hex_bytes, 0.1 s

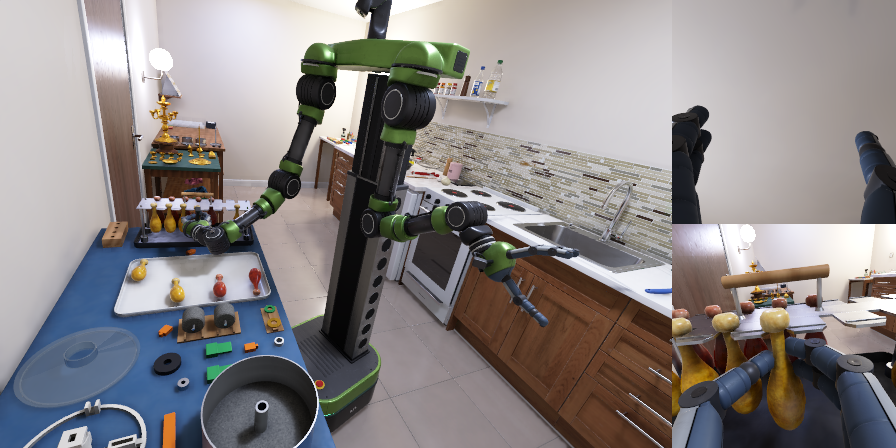R -481 523 1126, -33 2 94, 94 1 33, 10, tips 0 -16 144, 12 8 146, -12 14 146. L 464 276 489, 47 -8 -88, 4 100 -7, 126, tips 0 75 145, 12 -74 147, -12 -74 147. Base. Camera 652, 6 39 92, 99 -15 0

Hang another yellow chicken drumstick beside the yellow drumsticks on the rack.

7F080484D800800800FFF8008008008008008008008008007FE7FC7FB800800800000800800800800800800800800800800800800
